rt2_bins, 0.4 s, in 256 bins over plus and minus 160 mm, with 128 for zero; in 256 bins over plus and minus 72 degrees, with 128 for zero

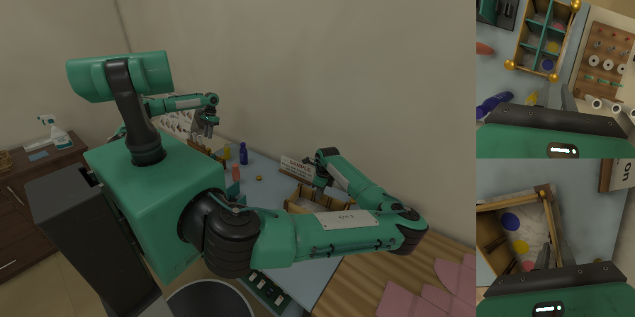R 640 -196 73, 1 0 -100, 100 9 1, 24. L 560 469 183, -31 -3 -95, -9 100 0, 24. Base. Camera -91 -458 772, 57 60 -56, 70 -71 -6

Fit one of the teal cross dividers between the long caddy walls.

0 115 146 157 128 128 137 200 128 128 128 128 128 128 200 128 128 128
